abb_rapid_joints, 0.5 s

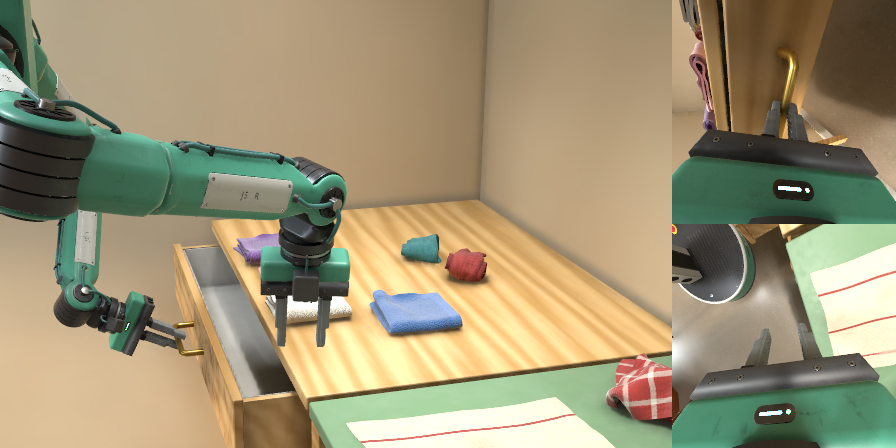R joints 74 80 -91 111 90 -71 -49, 471 -432 320, -2 17 -99, 98 -18 -5, 40. L joints 29 41 -113 101 -48 -81 36, 368 212 50, 89 0 -45, -45 -1 -89, 12. Torso joints 751. Base. Camera 203 -1596 846, 25 92 -30, 97 -26 0
T_ROB_R: MoveAbsJ [74.1,79.5,-91.5,110.7,90.0,-70.9,-49.4], vmax, fine, tool0;
T_ROB_R: g_MoveTo 40.4;
T_ROB_L: MoveAbsJ [29.2,41.5,-113.0,101.2,-47.8,-80.6,35.9], vmax, fine, tool0;
T_ROB_L: g_MoveTo 11.7;
Set_torso [750.7];
Set_base [0.0,0.0,0.0];

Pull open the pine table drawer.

T_ROB_R: MoveAbsJ [74.1,79.6,-91.5,110.9,90.0,-70.9,-49.3], vmax, fine, tool0;
T_ROB_L: MoveAbsJ [27.7,42.0,-113.5,102.5,-48.7,-81.9,35.8], vmax, fine, tool0;
T_ROB_L: g_MoveTo 5.9;
Set_base [0.2,0.0,0.0];
